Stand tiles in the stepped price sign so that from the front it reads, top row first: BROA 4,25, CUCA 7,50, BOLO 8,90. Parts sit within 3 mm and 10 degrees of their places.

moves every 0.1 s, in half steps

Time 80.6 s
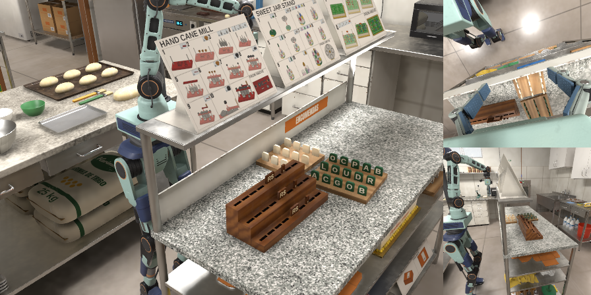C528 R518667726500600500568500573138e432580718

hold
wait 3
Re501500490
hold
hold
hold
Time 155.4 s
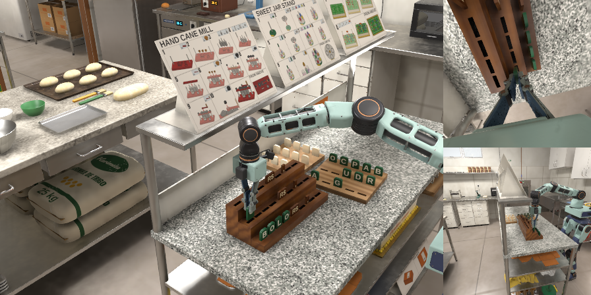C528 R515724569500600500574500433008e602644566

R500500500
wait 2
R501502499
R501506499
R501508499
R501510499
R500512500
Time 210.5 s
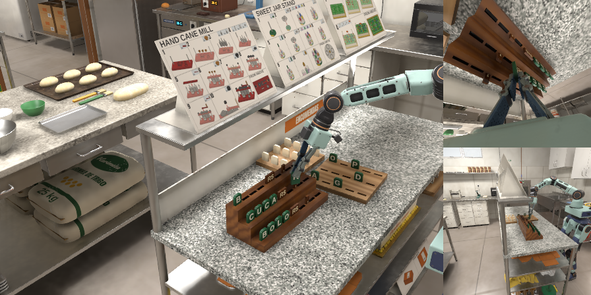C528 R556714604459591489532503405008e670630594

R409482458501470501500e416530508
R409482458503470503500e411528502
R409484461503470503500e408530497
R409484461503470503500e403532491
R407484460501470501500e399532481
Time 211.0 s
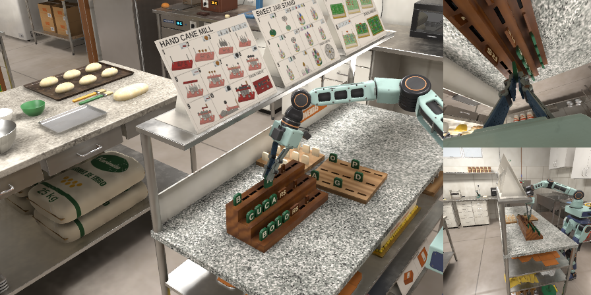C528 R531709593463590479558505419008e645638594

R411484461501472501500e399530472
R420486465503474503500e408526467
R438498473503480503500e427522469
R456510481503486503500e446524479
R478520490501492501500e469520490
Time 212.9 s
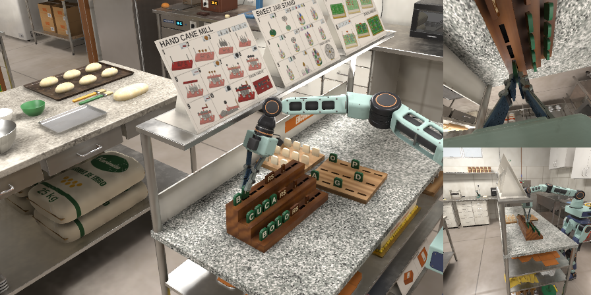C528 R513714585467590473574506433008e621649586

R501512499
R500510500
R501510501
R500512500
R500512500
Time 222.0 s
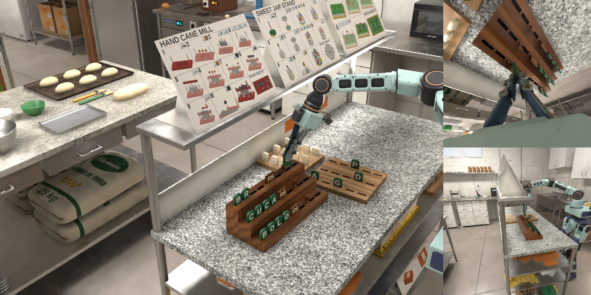C528 R551705619460591488538504407008e660635595

R420494429501466501500e425518495
R419496428501466501500e418522490
R420500432501466501500
R424512439501470501500
R433522450501474501500
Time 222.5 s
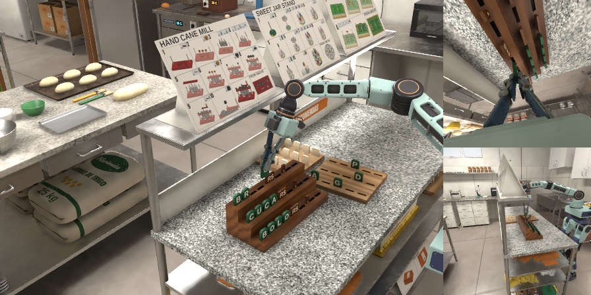C528 R531704602464591477563505423008e637641592

R448524461501480501500
R463520471501486501500
R480522483500492503500
R492524494
R500520500
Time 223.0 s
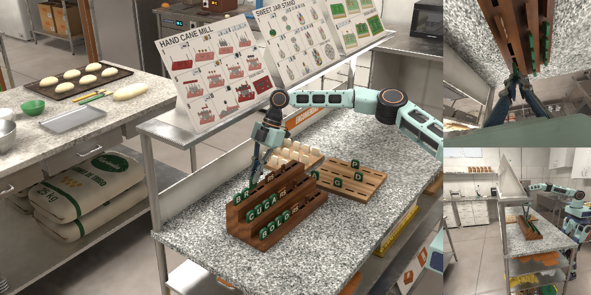C528 R520711593467590472574506433008e627647589

R501512501
R500508500
hold
R500502500
hold
R500502500
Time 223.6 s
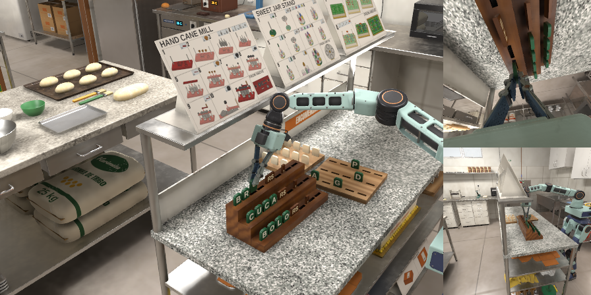C528 R520713593467590472573506432008e627648589

hold
hold
hold
R500502500
R501506501
R503510500
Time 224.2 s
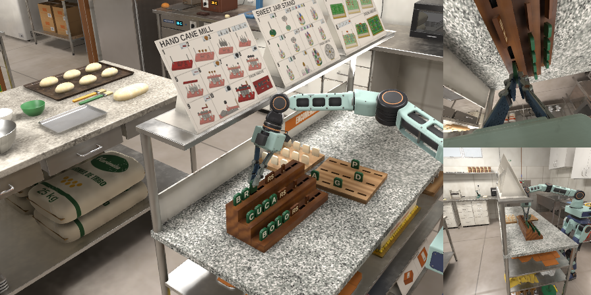C528 R520715594467590472573506432008e628648589

R500510500
R500510500e500510503
R500512500e500510503
R500512500e497508503
R500512500e500510503
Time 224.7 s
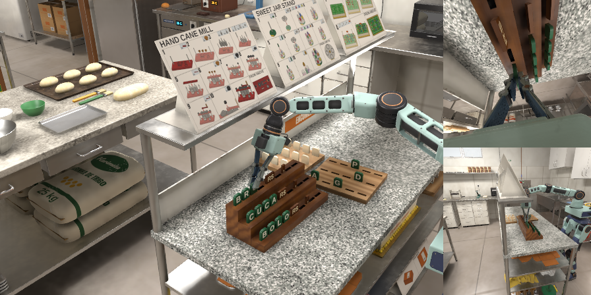C528 R520718593467590472574506432008e628650590

R500512500e499504501
R500510500e499504501
R500504500501500499500
hold
hold
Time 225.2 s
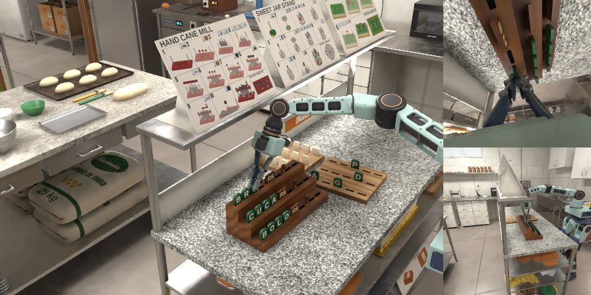C528 R520719593467590473574506433008e627651590

R500502500500500500510
R500502500500500500507
R500502500
hold
R500492500
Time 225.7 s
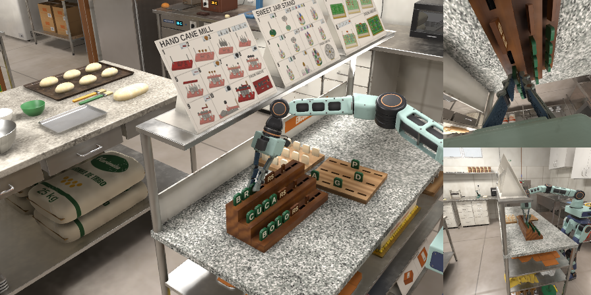C528 R520719593467590473574506433015e628651590

R500476500
R500456500
R501436501
R518440511500510500500
R551472530499528499500
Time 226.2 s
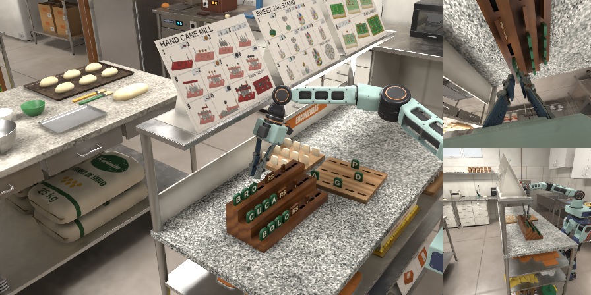C528 R523707595466591475570506428015e629644589

R578504551499542499500e605468532
R589518560497548500500e610472530
R590522561497550500500e605468518
R586522562496550498500e590470507
R583522565496550498500
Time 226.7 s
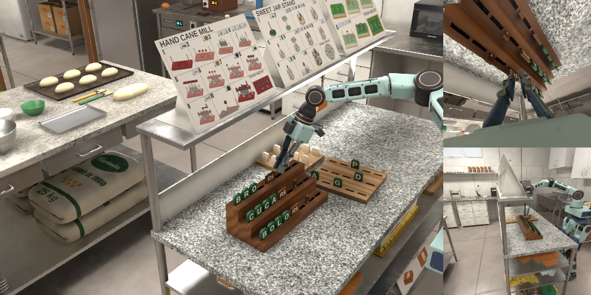C528 R547712612458590491530504405015e657635595

R584524569497550497500
R580522568499550499500
R577522573497552500500e550472487
R577524576497552500500e542478489
R574524579497552500500e529478487
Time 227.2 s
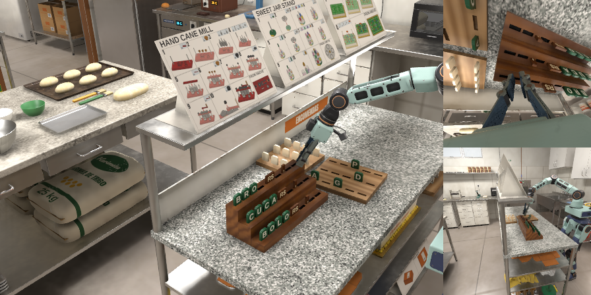C528 R568718632458590509481502402015e673627592

R571524579497552500500e516480488
R568526581499550499500e508486490
R560534575500546500500e500494497
R546548560500538500500
R532554541500526500500
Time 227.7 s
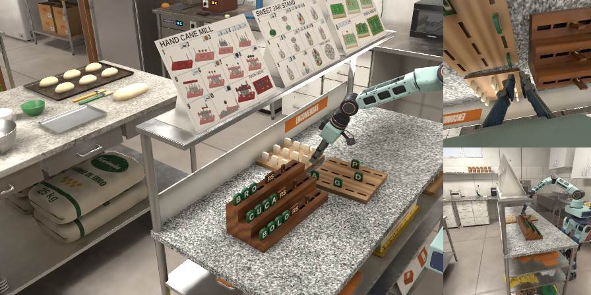C528 R584728651465591524443500418015e675625591

R514550522500512500500
R504538507
R500524500501502499500
R501514499
hold
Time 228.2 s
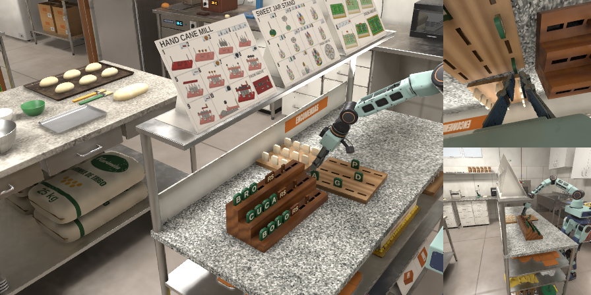C528 R586736652466591526440500420015e672627593

hold
hold
R500508500500500500510
R501518501
R501526501
R500530500
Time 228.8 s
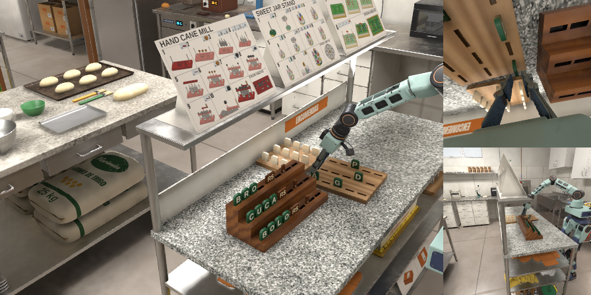C528 R586739653466591526440500420025e671629593

R500526500
R500520500
R500510500
R500506500
hold
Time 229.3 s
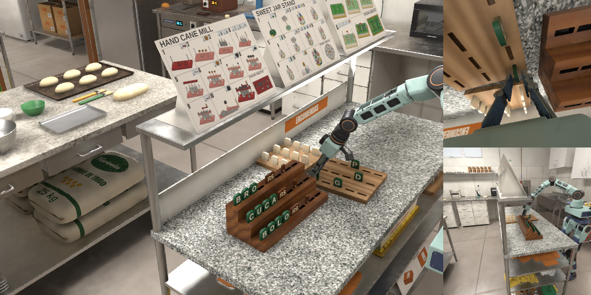C528 R586744653466591526440500420025e670631594

hold
hold
R500500500500500500475
hold
hold
hold
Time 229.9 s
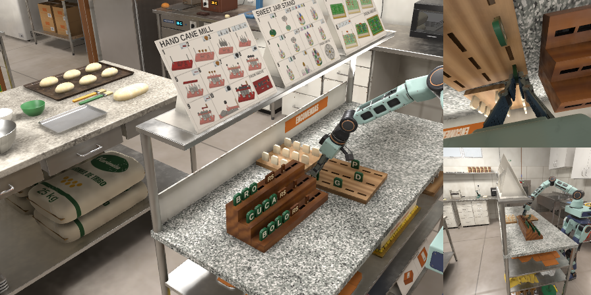C528 R586744653466591526440500420008e670631594

hold
hold
R500490500
R500476500
R500454497500498500500e517484492
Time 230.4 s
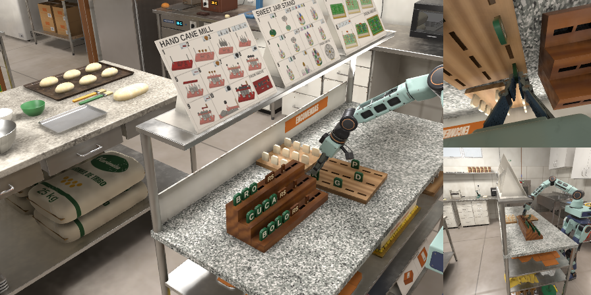C528 R586742653466591526440500420008e670630594

R500434492500496500500e525474486
R500428470500488500500e531466480
R496436439500472500500
R490448415501460499500
R484458404501454499500
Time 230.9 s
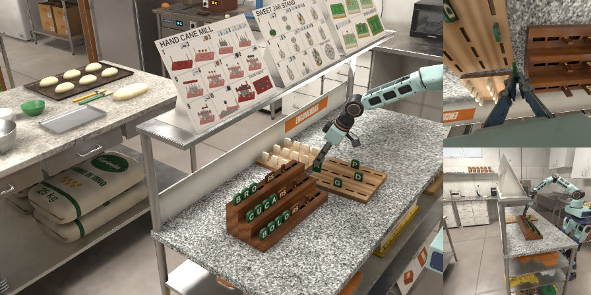C528 R585725641462590520456502410008e679621588

R472464404499450499500
R461468406499446499500e521516508
R448468412500444500500e505528517
R436470420501444501500e486530521
R424468428501444501500e463536525
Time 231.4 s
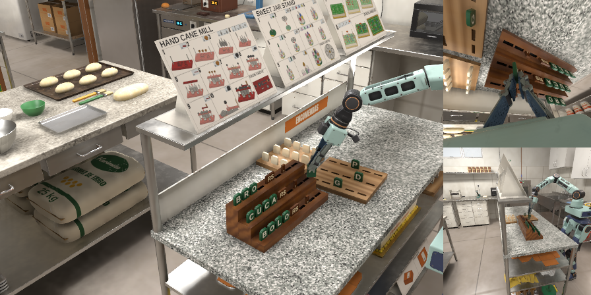C528 R573715616458591501504503400008e682623590

R418468439500446500500e443540527
R412470453501448499500e426542526
R407472463501450501500
R404474471503454503500
R399474478503456503500
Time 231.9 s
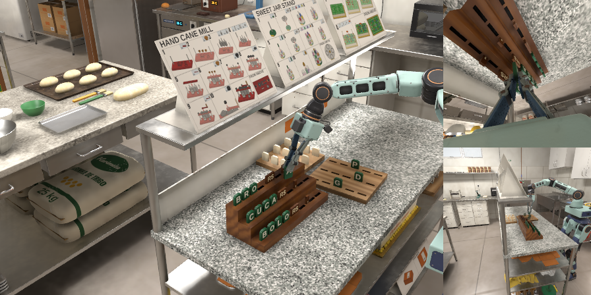C528 R549707604462591482551504414008e660635595

R400480485503460503500
R407490492503466503500
R428506495503474503500
R460528498503486500500
R483536502
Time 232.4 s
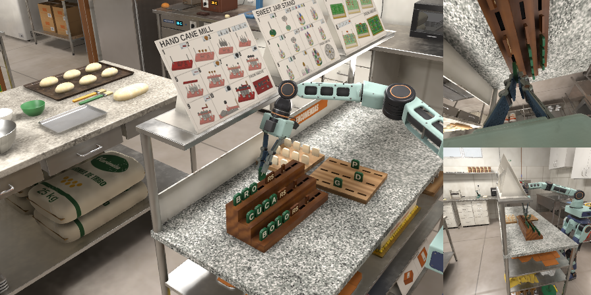C528 R528707601468591472574505433008e633645591

R496532504501500501500e500524506
R500522503e507518507
R501516501
R500510500
R500508500
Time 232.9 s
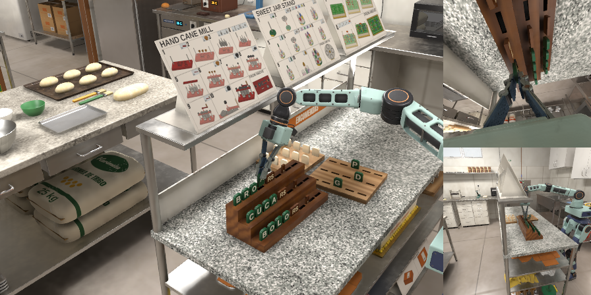C528 R527713601468591473574506433008e633648592

hold
R500502500
hold
R500502500
hold
hold
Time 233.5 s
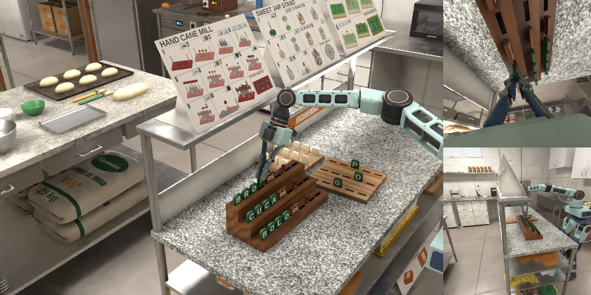C528 R527714601468591473574506433008e633649592

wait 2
R501504499
R501508499
R500510500
R500510500
R499510499
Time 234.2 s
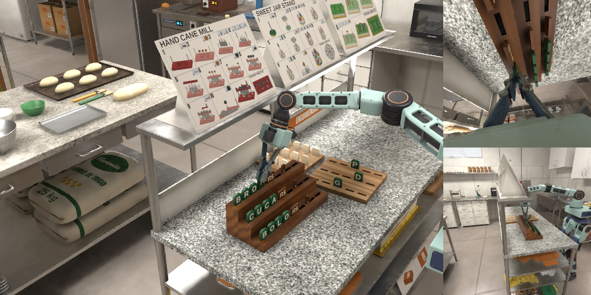C528 R527715601468591473574506433008e633649592

R500512500
R500512500
R500510500
R500508500
hold
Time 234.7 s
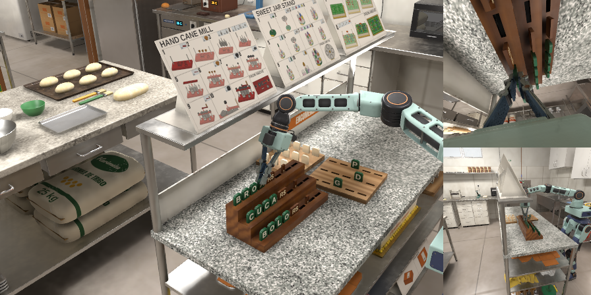C528 R527718601468591473574506433008e633651593

hold
R500500500500500500510
R500500500500500500507
hold
R500500500
R500498500
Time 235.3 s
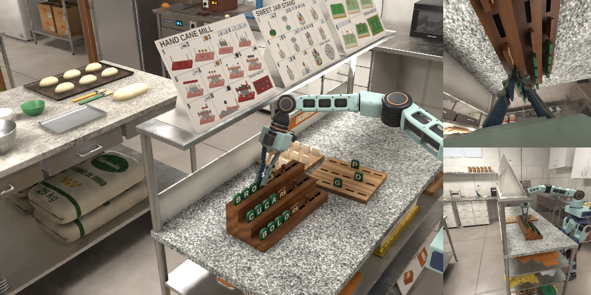C528 R527719601468591473574506433015e633651593

R500486500
R500468500
R503444500
R508432503499502501500
R535452515497512503500
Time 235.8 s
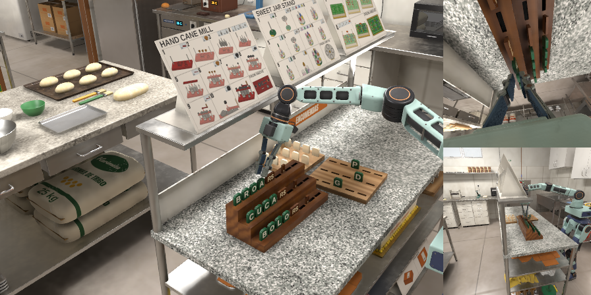C528 R528708601467590473573506432015e634645592

R568488530494524503500e592482527
R584510545491532505500e610496533
R582516555493534507500e609498525
R572518562493532507500e593502516
R566522570493534507500e583506511
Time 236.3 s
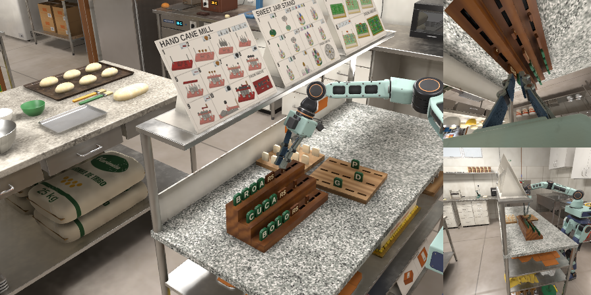C528 R546708612457587478554506416015e661642598

R555524579493536507500e566512508
R547522585494534508500e551514505
R534524588495532507500e534520505
R528524593495532507500e519526507
R518524597498532507500e507528507
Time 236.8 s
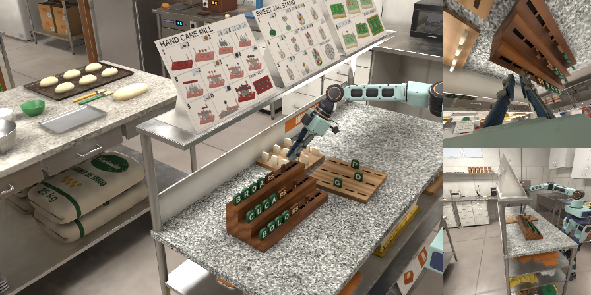C528 R559715637444582490521502402015e673647600

R509522597498530507500
R501520596498528507500
R496520598500528506500
R491520597501528507500
R485518594501526507500
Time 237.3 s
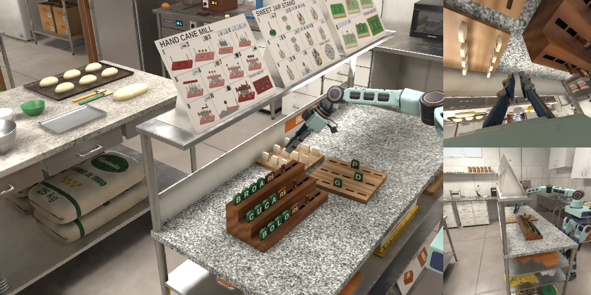C528 R560721664438579504495501400015e667656602

R486516586503522506500
R486512572501518504500
R487506552503512503500
R490504533503508503500
R493502517
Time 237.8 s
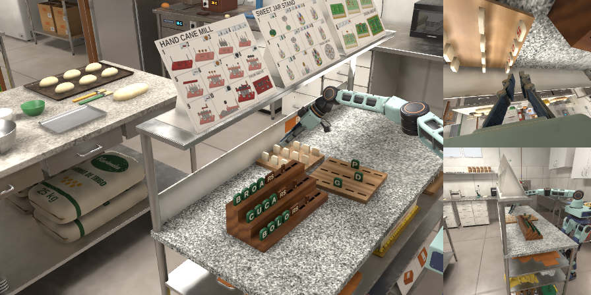C528 R557724681436576513481500402015e653664601

hold
R499500501501502499500
hold
hold
hold
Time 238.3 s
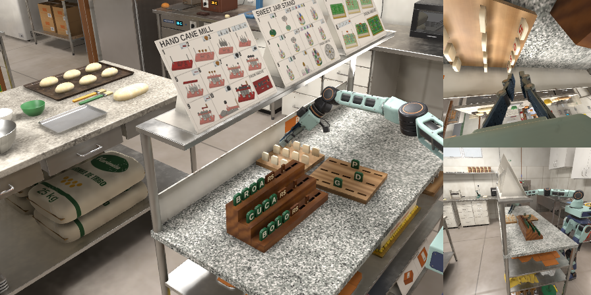C528 R556724681437576514479501402015e652664601

B500498500
B500493500
B501487500
R501500501 B502482500
B502477500
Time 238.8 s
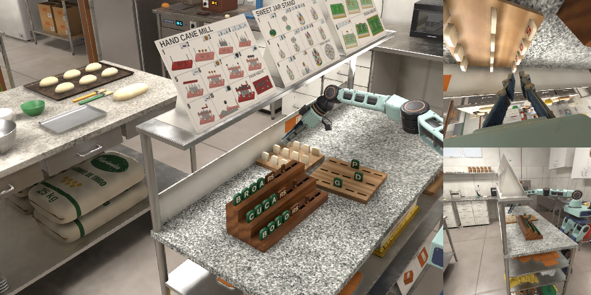C528 R560724686437576514479501402015e655664605

B502473500
B502470500
B502467500
B502465500
B503465500
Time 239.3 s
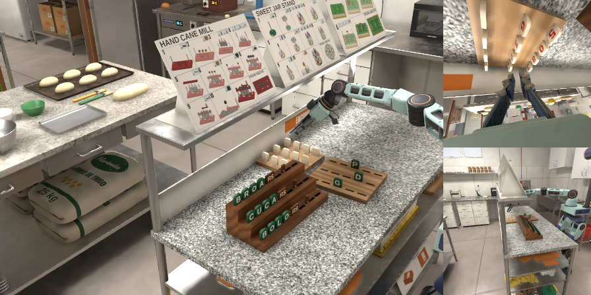C528 R570724701437576514479501402015e665664618

B503464500
B502465500
B502466500
B502469500
B502471500
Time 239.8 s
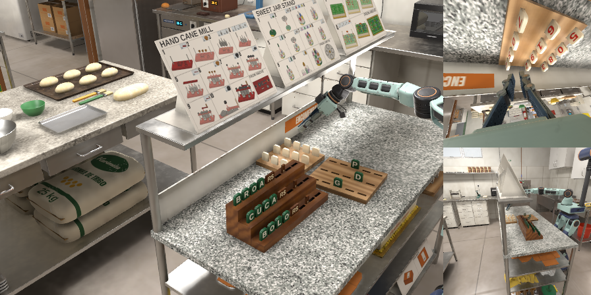C528 R581724716437576514479501402015e676664634

B502475500
B502479500
B501485501
B501490501
hold
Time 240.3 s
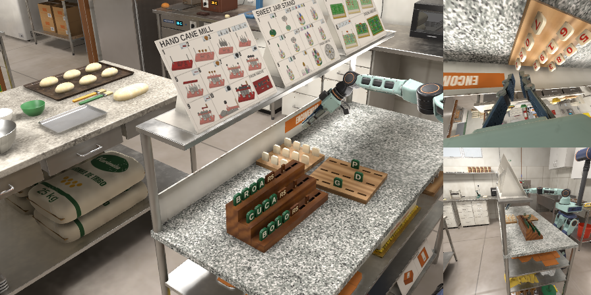C528 R586724723437576514480501402015e681664642

hold
hold
hold
hold
R499514501
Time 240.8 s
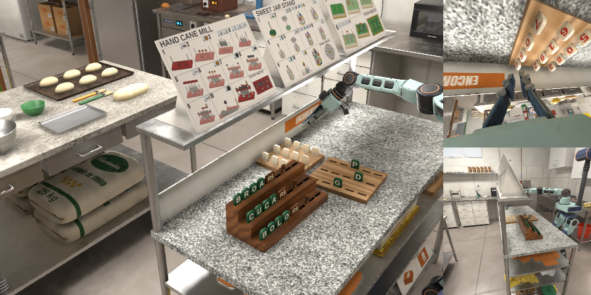C528 R586724723437576514480501402015e681664642

R499526501
R500526503
R500514503
R500508500
hold
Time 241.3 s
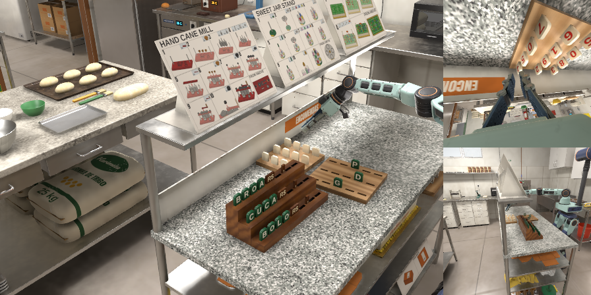C528 R586729723437576514480501402015e680667642

hold
hold
R499498493499508496500
R499500484498516491500
R497500473496526487500
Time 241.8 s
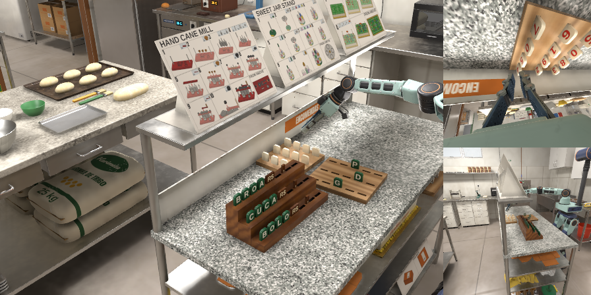C528 R586729721441579518471501404015e683663642

R497500467494534484500
R498500462490538482500
R498502462490538482500
R498506462488538481500
R498510464488536484500
